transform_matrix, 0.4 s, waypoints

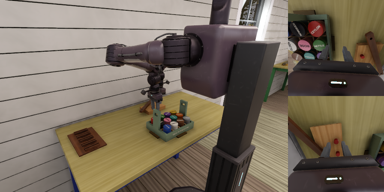R 525 -111 70, 0 0 -100, -100 -1 0, 36. L 393 30 98, -3 -6 -100, 99 -12 -2, 44. Base. Camera -340 669 575, 75 -55 -37, -60 -80 0
right matrix: 0.008 -1.000 0.001 0.525 -1.000 -0.008 0.004 -0.111 -0.004 -0.002 -1.000 0.070; gripper: 0.036
left matrix: 0.116 0.993 -0.031 0.393 0.991 -0.118 -0.065 0.030 -0.068 -0.024 -0.997 0.098; gripper: 0.044
base: 0.000 0.000 0.000

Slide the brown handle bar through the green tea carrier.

right matrix: 0.008 -1.000 0.001 0.525 -1.000 -0.008 0.004 -0.112 -0.004 -0.001 -1.000 0.070
left matrix: -0.329 0.944 -0.005 0.485 0.944 0.329 -0.027 0.043 -0.024 -0.013 -1.000 0.092
